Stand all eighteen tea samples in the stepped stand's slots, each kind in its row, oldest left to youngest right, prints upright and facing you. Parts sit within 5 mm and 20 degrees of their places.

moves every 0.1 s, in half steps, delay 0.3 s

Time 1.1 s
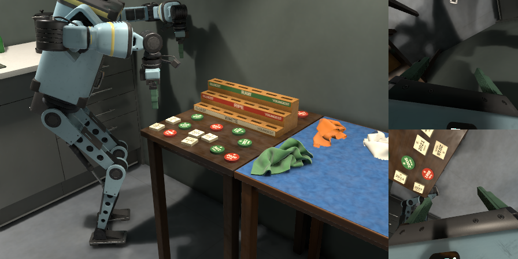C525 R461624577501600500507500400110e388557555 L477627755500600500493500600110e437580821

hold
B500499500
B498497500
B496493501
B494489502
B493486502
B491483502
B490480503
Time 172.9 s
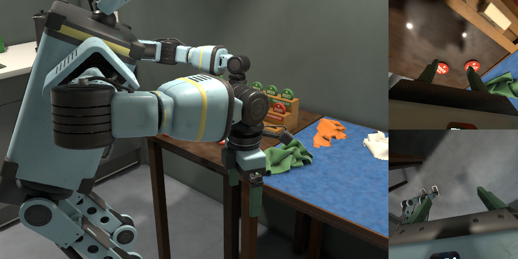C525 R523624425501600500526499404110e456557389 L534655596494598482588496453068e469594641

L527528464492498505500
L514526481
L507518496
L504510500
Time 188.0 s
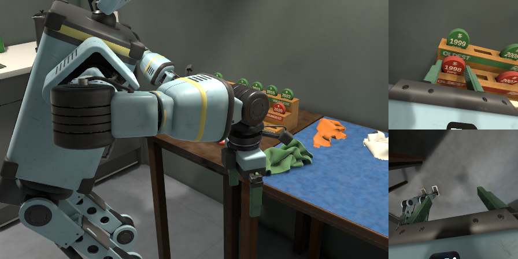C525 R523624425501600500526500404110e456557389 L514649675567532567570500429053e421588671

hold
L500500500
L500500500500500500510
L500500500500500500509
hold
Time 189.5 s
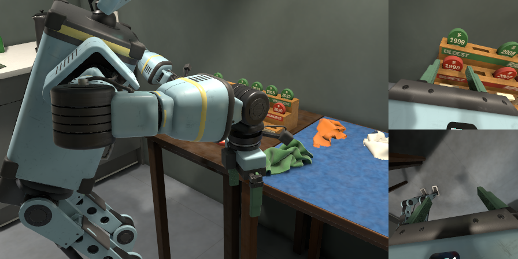C525 R523624425501600500526500404110e456557389 L510646671567534566569502428062e418587672

L451512448493530556500
L454512453494530558500e487476501
L455512455494530558500
L456512457494528558500
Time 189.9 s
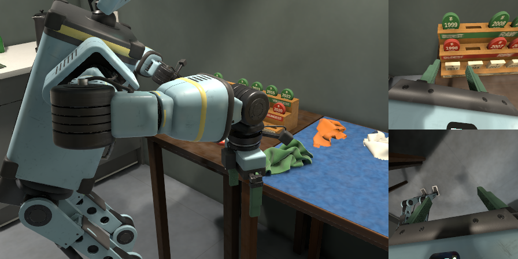C525 R523624425501600500526500404110e456557389 L497645658562557554553521418062e408582673

L454514458494528558500
L455512460493530556500
L455512460493528556500
L454512461494528558500
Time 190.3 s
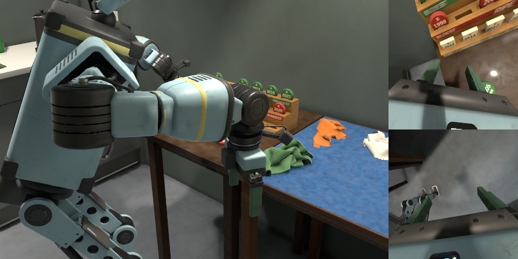C525 R523624425501600500526500404110e456557389 L487648649542581540521534408062e407578673

L454510461494528558500e561484495
L451510460494528558500e566486491
L448512459496528557500
L445516454496528557500
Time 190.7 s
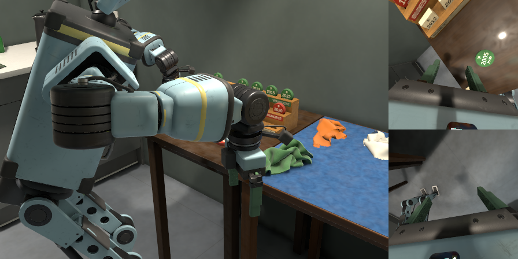C525 R523624425501600500526500404110e456557389 L477650640513594531486532406062e414577673

L444520453495528555500
L446524456496522545500
L454530461496516535500
L468532473498510523500
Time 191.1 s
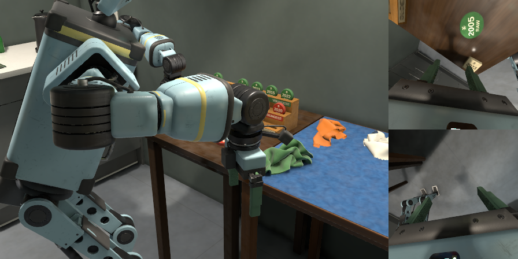C525 R523624425501600500526499404110e456558389 L466653631478593529456517412062e429576670

L481530486499504510500
L491522494499502503500
L498512497
L502506499
